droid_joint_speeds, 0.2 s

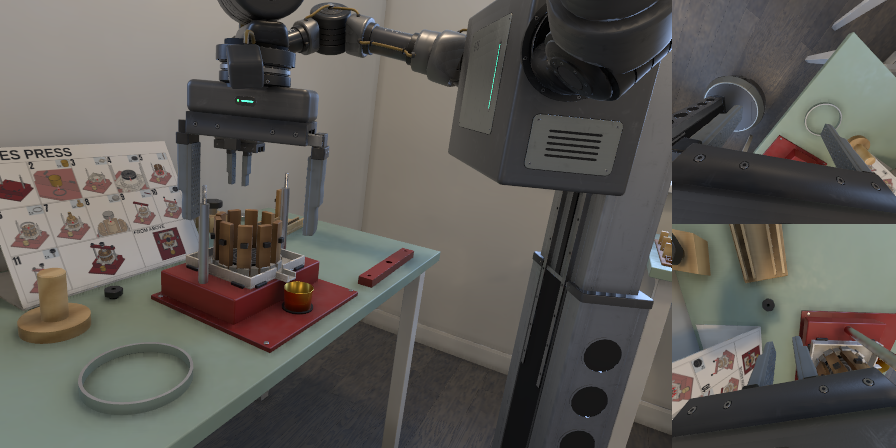R joints 104 26 -125 82 -64 17 70, 599 -277 959, 0 0 -100, -97 25 0, 25. L joints 128 52 -128 124 -72 15 -120, 430 371 1056, 0 0 -100, 99 -11 0, 110. Torso joints 775. Base. Camera 339 797 1174, 1 -96 -27, -100 -4 9

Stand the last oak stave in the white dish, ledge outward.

[-0.13, 0.22, -0.08, -0.64, -0.06, 0.19, -0.72, 0.77, 0.02, 0.01, 0.00, 0.01, -0.01, 0.01, 0.00, 0.00, -0.005, 0.000, 0.000, 0.00]
